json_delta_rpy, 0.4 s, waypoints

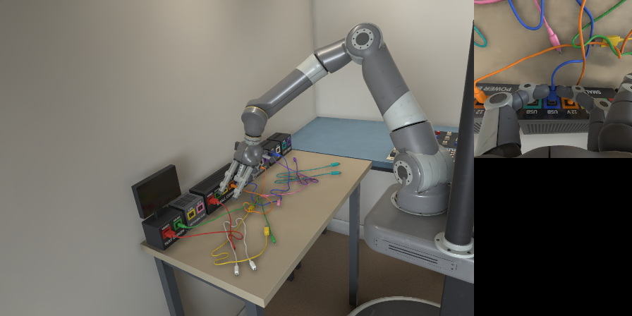R 634 86 47, 23 10 -97, -12 99 7, 11, tips 0 -18 157, 30 126 156, 0 16 159, -30 122 159. Base. Camera -143 940 653, 63 -67 -40, -76 -64 -13

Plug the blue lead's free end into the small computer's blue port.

{"arm": {"position": {"x": 9.5, "y": -0.1, "z": -0.1}, "rotation": {"roll": 0.2, "pitch": -0.6, "yaw": 0.6}, "grip": 0.00, "thumb": {"thumb_x": 0.0, "thumb_y": 11.6, "thumb_z": -6.2}, "index": {"index_x": 0.0, "index_y": -0.1, "index_z": 0.1}, "middle": {"middle_x": 0.0, "middle_y": -20.0, "middle_z": -11.1}, "ring": {"ring_x": 0.0, "ring_y": -0.1, "ring_z": 0.1}}, "base": {"forward": -0.1, "left": 0.0, "turn_left": 0.0}}
